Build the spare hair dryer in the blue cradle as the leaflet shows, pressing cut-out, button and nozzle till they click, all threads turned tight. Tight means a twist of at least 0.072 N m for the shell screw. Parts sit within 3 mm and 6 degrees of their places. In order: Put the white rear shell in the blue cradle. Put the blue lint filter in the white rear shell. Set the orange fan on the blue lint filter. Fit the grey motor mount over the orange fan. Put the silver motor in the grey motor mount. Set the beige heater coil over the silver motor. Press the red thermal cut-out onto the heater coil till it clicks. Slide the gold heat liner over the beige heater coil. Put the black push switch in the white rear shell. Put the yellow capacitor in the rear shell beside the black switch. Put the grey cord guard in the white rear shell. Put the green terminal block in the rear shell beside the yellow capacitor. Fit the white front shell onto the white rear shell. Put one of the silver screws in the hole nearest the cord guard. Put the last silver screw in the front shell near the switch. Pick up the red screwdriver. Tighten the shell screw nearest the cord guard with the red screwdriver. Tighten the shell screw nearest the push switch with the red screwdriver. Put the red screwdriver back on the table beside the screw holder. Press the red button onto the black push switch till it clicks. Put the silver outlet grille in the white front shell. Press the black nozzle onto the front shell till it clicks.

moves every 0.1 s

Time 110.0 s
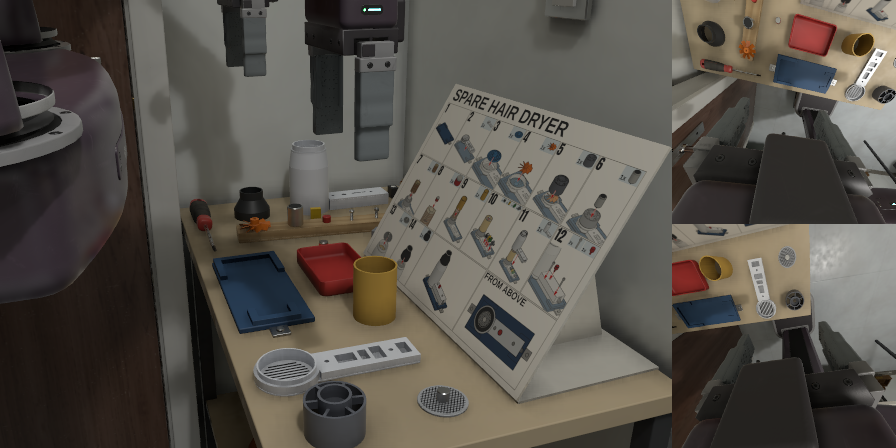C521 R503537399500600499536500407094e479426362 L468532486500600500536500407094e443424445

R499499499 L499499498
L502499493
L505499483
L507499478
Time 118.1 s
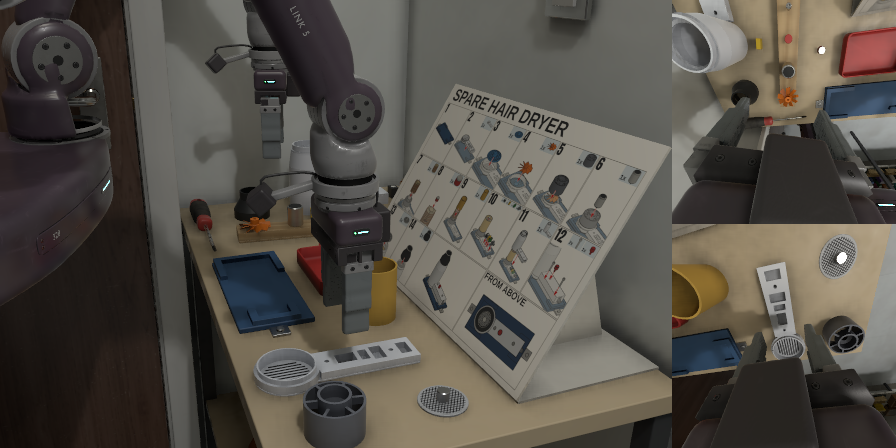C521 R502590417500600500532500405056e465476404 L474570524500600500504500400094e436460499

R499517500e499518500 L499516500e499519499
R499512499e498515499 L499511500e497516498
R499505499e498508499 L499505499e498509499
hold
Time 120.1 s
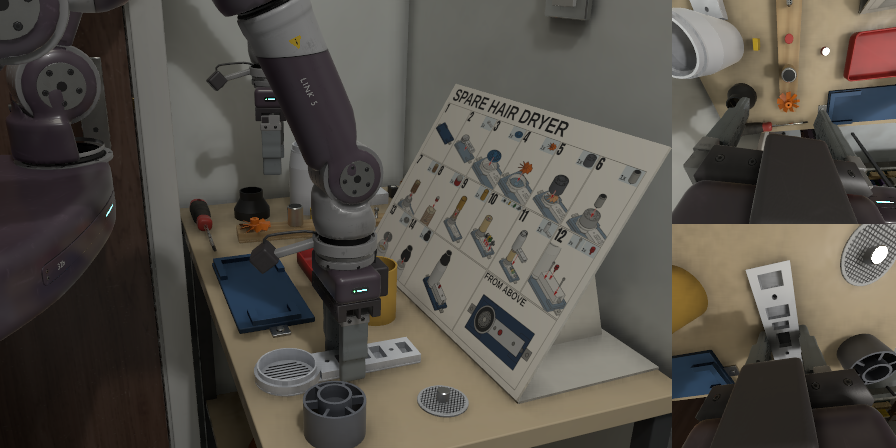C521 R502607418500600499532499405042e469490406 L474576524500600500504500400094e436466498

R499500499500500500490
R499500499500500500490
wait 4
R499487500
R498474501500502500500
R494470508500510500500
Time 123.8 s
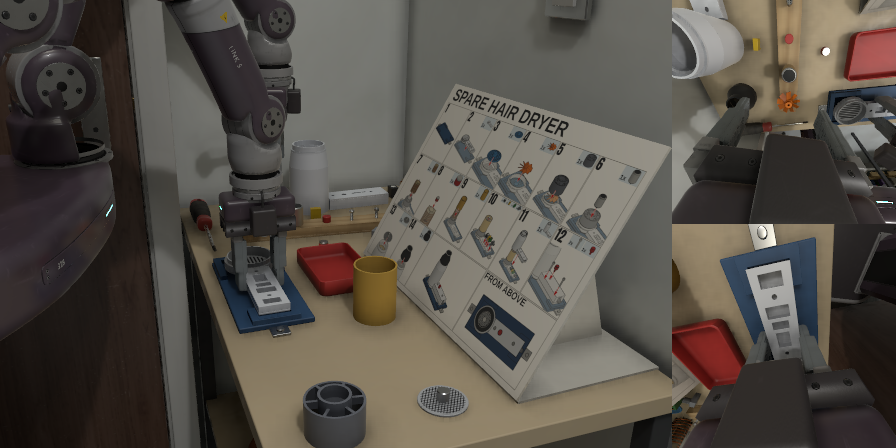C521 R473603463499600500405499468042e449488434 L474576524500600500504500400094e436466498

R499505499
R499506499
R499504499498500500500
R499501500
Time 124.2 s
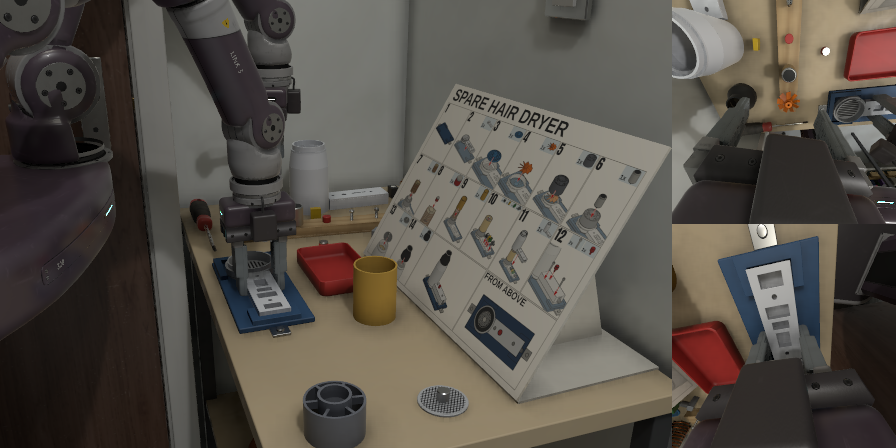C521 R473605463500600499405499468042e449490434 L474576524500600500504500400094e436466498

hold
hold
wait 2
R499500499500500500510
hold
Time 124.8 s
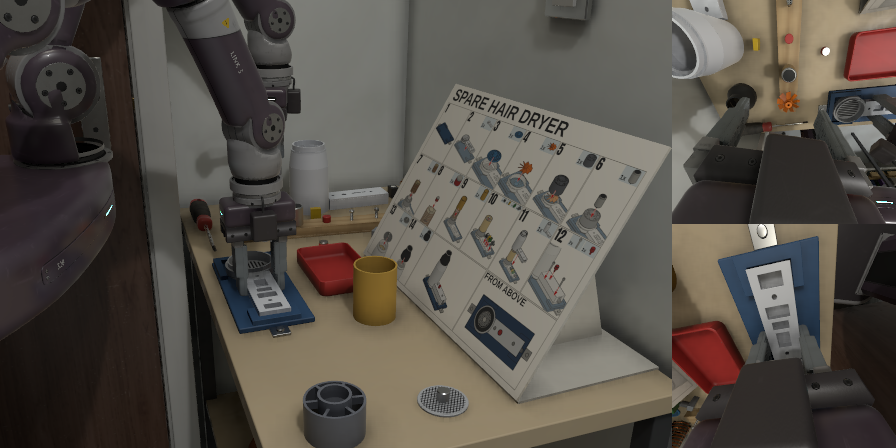C521 R473605463500600499405499468044e449490434 L474576524500600500504500400094e436466498

hold
hold
hold
hold
R499489499 L513501500500500498460
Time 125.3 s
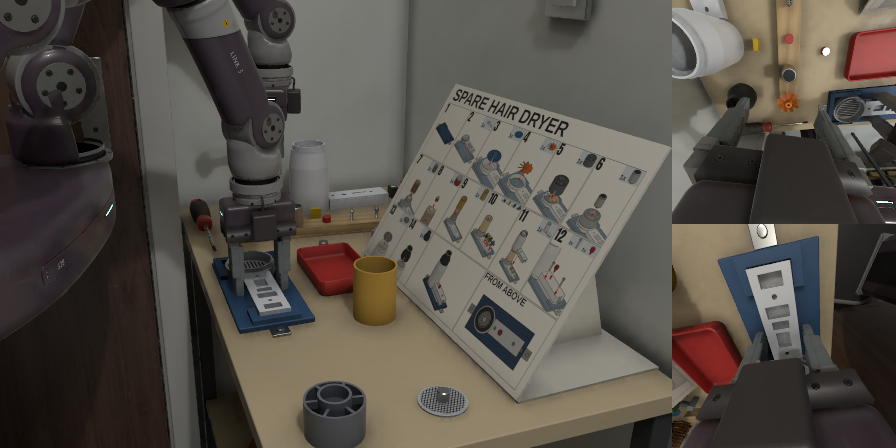C521 R473604463500600499405499468052e449490434 L475576524500600500504500400094e436466498

R498476498 L529503502500499496460
R499465496 L542505503500499495460
R499458489500499500500 L549507504501500495466
R496461474500498500500 L553507505501500495500
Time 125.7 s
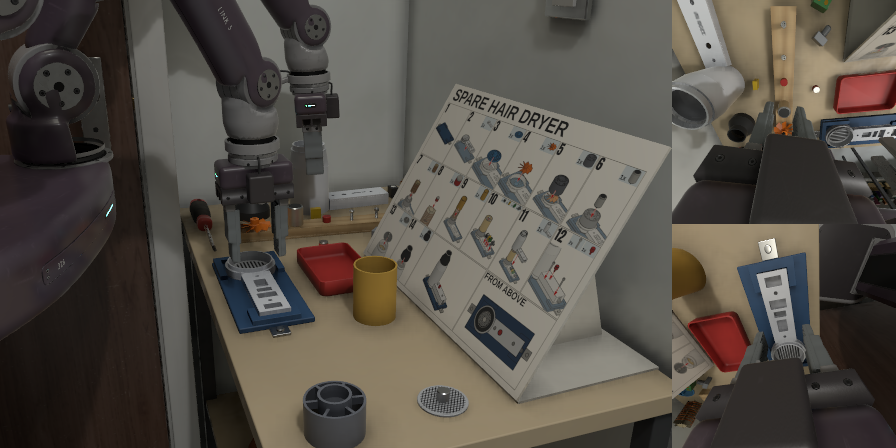C521 R473589460500600500406500467052e445480428 L494580526506600500504500400030e445472501

R494467460500496501500 L554507504500499495500
R494472452500496501500 L553507504500499494500
R494475449499496500500 L553507504501500494500
R493477449499496500500 L554507504501500494500
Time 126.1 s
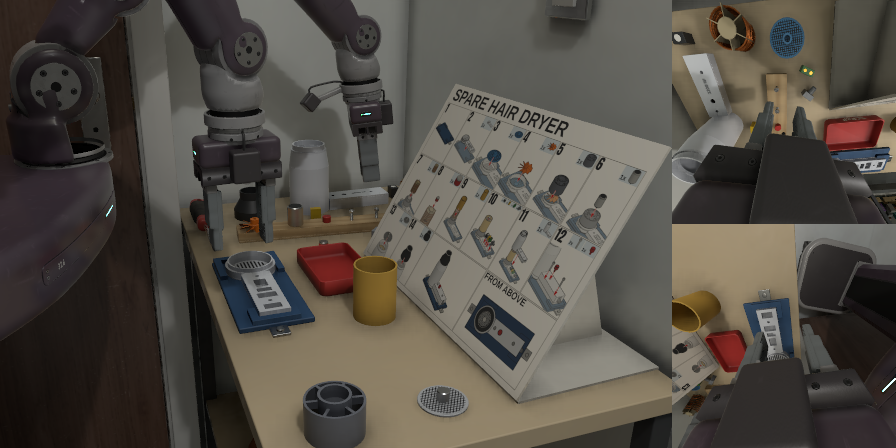C521 R470577439500600500408500461052e438467412 L517583529513599500505500400030e458483504

R493477449499495500500 L554508505501499494500
R494477449499495500500 L551511505501499493500
R494477448499496500500 L545515504500499494500
R493476448499496500500 L528519502500500496500
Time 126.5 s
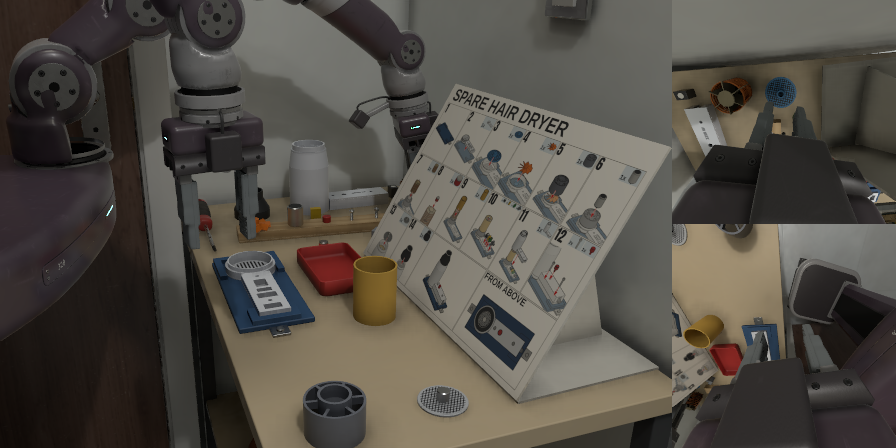C521 R468569420500600501410500456052e428459396 L536588531519598501507500400030e470498506

R493476448498496500500 L511521500
R492476448498496500500 L502514499
R492477449499495500500 L500506499
R494481451499495500500 L499502499
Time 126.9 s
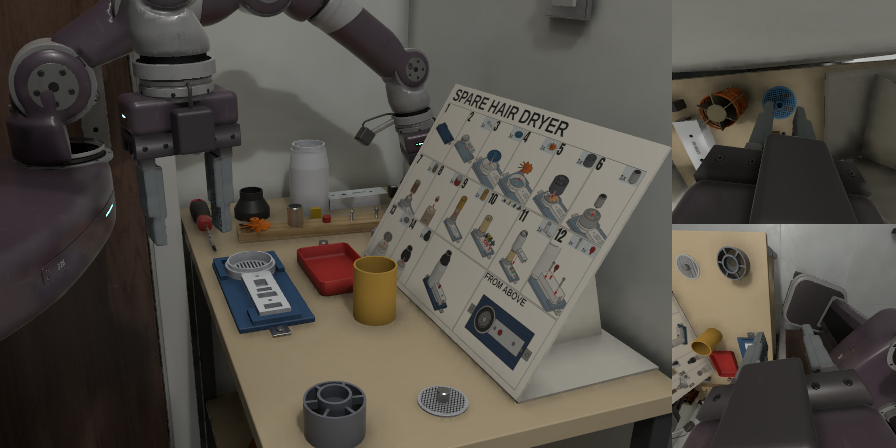C521 R465558396501600501414501449052e414456386 L539595531520598501506500400030e472504506

R495488456498496501500
R496501471
R498512485
R499511494
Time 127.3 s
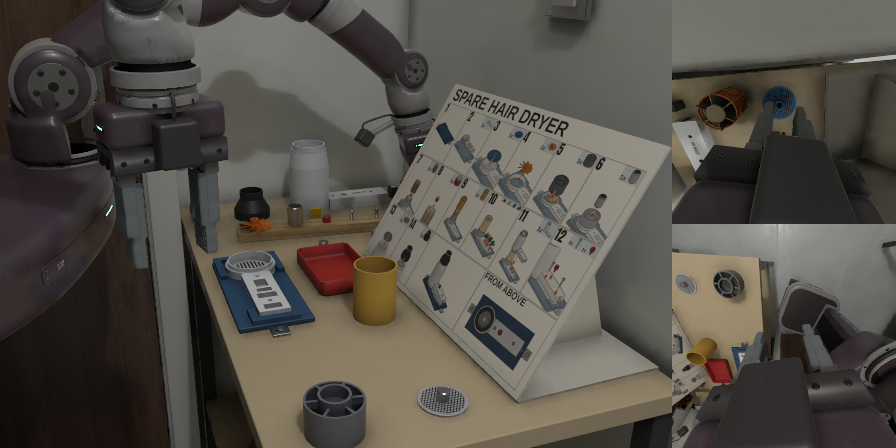C521 R464559386499600500415500447052e412456385 L539595531521598501506500400030e472504506

hold
L499498500
hold
R499499499
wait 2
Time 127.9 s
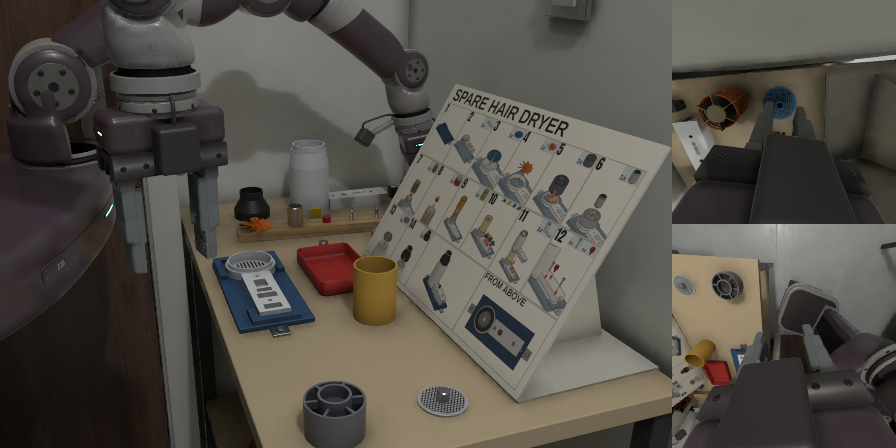C521 R464559386499600500415499447052e413456385 L539595531521598501506500400030e472504506

hold
hold
L499499500
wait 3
L500509502
L501520504
L501523503
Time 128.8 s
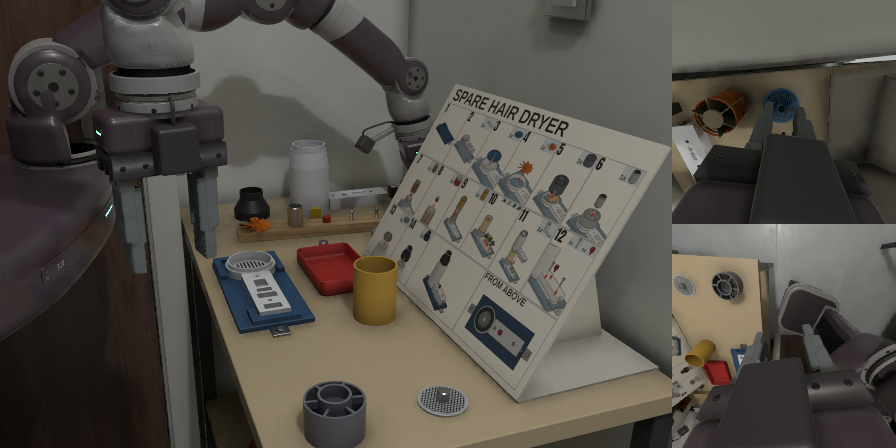C521 R464559386499600500415499447052e413456385 L539599532520598501506500400030e473508507

L500519501
L499510500
L499502500501499499500
hold
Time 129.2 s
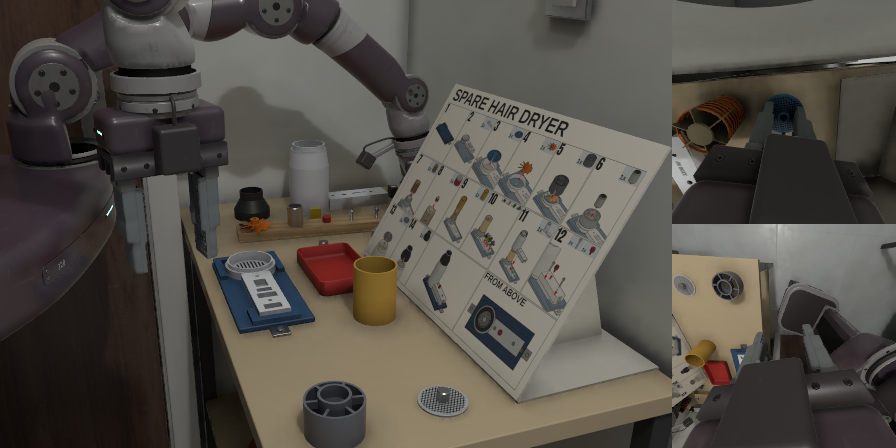C521 R464559386499600500415499447052e413456385 L540606533521598501506500400030e475511508

R499500499
hold
L499499499500500500470
hold
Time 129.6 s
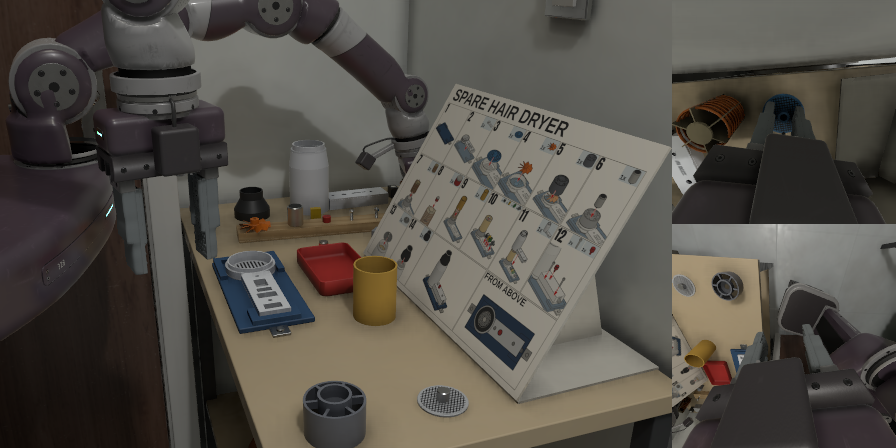C521 R464560386499600500415499447052e413456385 L540606533521598502507500400014e474511508

hold
hold
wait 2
L499484500
L497470498
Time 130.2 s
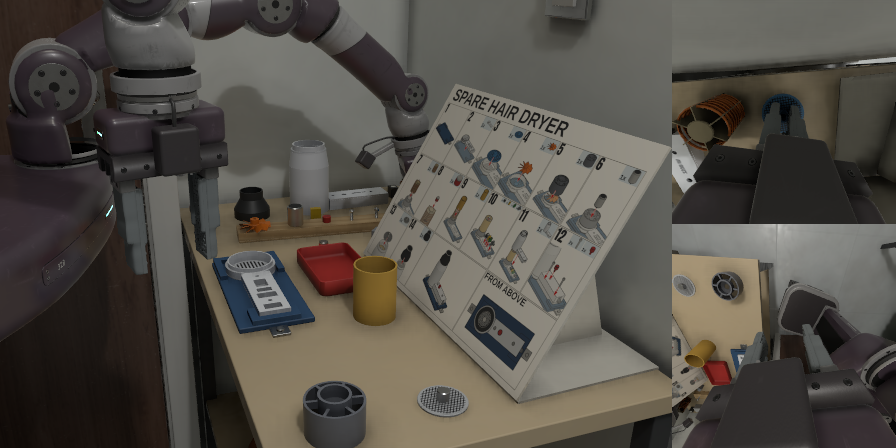C521 R464560386499600500415499447052e413456385 L540603533521598502507500400014e474509508

L484467489
L470472479
L460481473
L456491470
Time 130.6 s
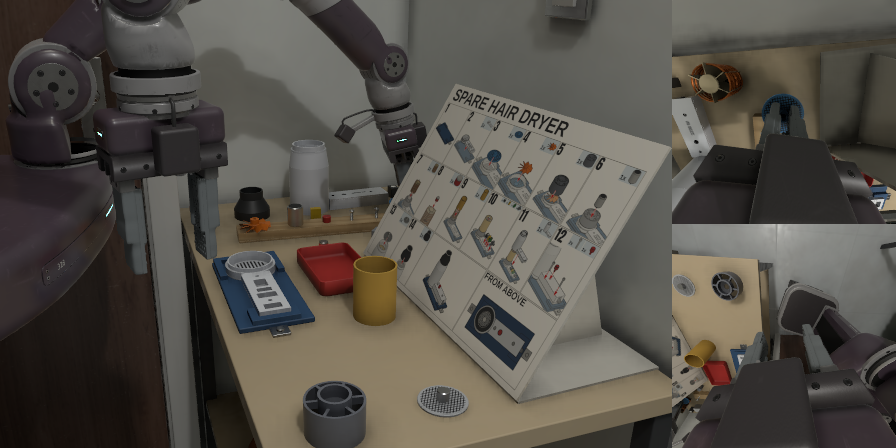C521 R464560386499600500415499447052e413456385 L529592525522598502507501400014e466492503

L454496469
L454497468
L454496468
L454496468
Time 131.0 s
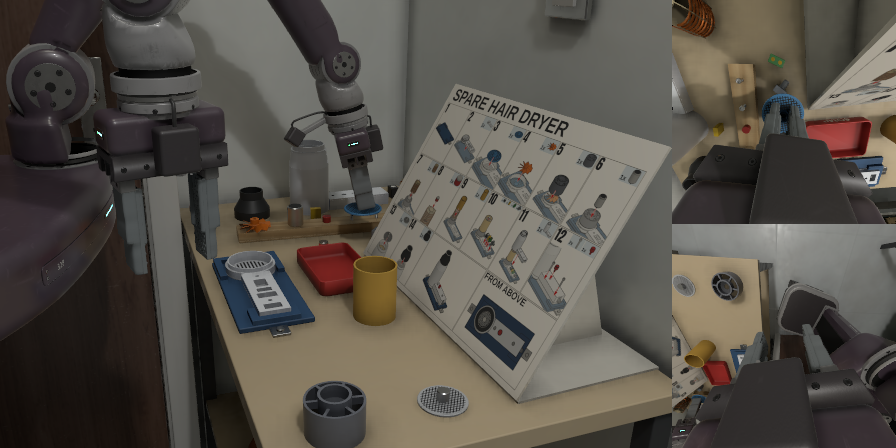C521 R464560386499600500415499447052e413456385 L510590511522598502507501400014e456480495

L454496469
L454496469499501501500
L454496469
L454496468
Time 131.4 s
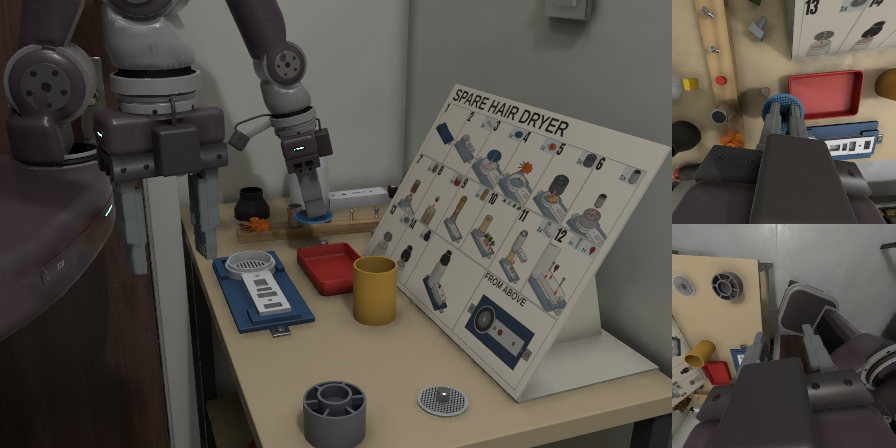C521 R464560385499600500415499447052e413456385 L490588498522598502506501400014e444471488

L453497468
L455499470
L463508475
L474517481e504508490
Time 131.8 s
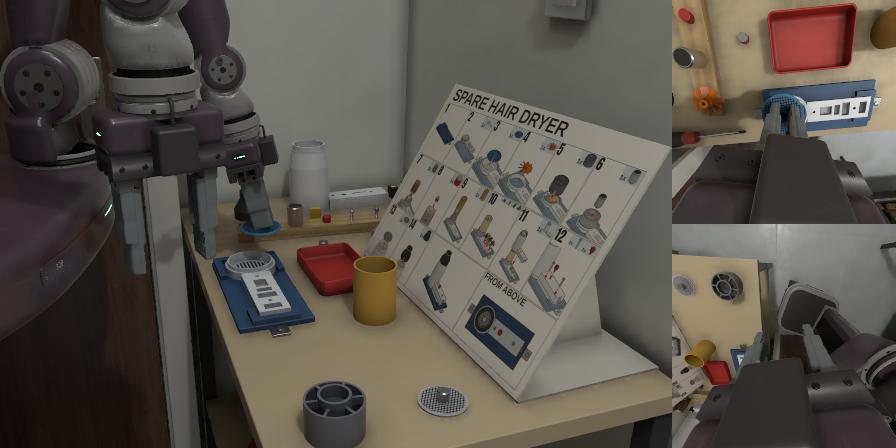C521 R463560385499600500415499447052e413456385 L472589485522598502506501400014e436468481

L486519489
L496516495
L499511499
L499505500
